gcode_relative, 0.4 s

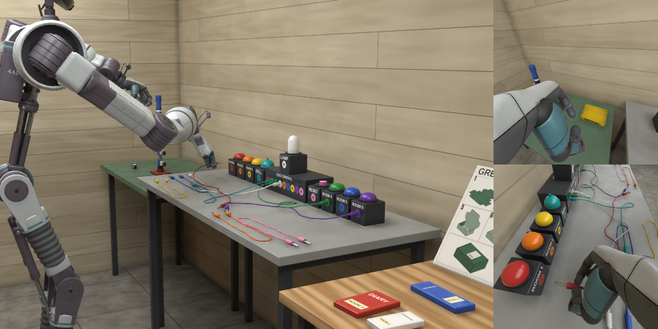R 771 164 56, 46 35 -82, -10 -90 -43, 0, tips 25 43 133, 28 70 135, 9 55 79. L 586 526 303, 31 -35 -88, -76 -65 -1, 10, tips 25 -36 133, 26 -80 136, 8 -54 93. Base. Camera -347 -2400 553, 44 88 -17, 89 -45 -1

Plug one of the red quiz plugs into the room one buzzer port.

T1 G91 G1 X23.8 Y-1.4 Z-24.1 A0.6 B0.1 C-1.5 S0.0
